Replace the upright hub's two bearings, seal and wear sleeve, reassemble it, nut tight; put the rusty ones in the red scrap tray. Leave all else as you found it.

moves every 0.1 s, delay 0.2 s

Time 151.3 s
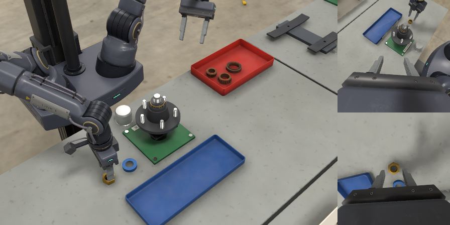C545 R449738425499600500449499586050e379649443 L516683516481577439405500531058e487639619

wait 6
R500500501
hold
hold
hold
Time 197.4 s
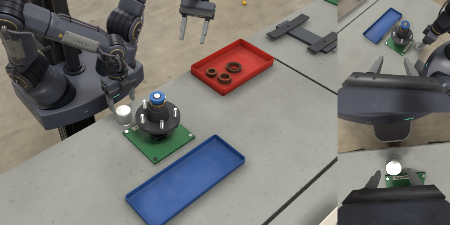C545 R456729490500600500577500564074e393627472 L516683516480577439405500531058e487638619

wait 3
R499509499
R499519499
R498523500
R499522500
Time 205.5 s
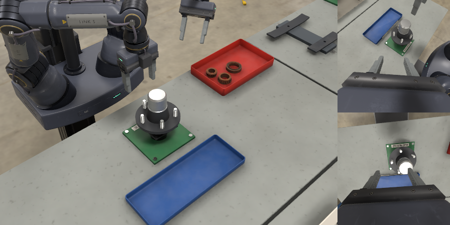C545 R473686466500600500577500564079e397630470 L516683516480577439405500531058e487639619

R448497484
R454497486
R464498489
R479499494
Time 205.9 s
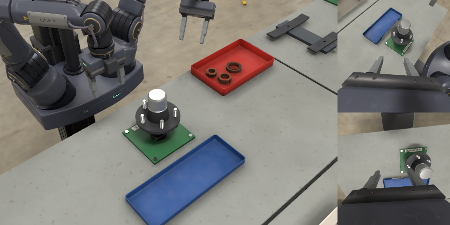C545 R451685459501600500577499564079e376625474 L516683516480577439405500531058e487638619

hold
R499499500
hold
hold
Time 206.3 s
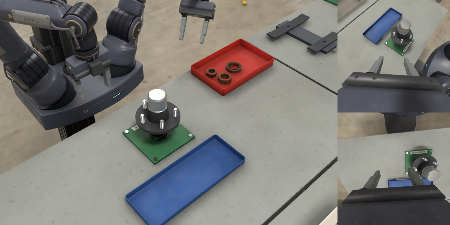C545 R444684457500600501577499564079e368623478 L516683516480577439405500531058e487638619

hold
hold
hold
hold
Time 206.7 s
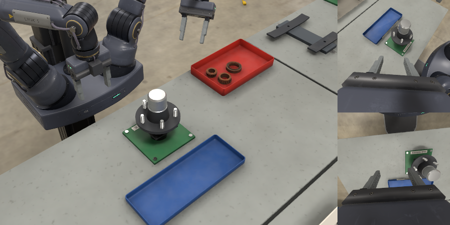C545 R444684457500600500577500564079e368623478 L516683516481577439405500531058e487638619

hold
hold
hold
hold
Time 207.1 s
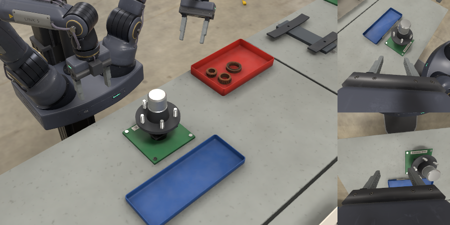C545 R444684457500600500577500564079e368623478 L516683516481577439405500531058e487638619

done
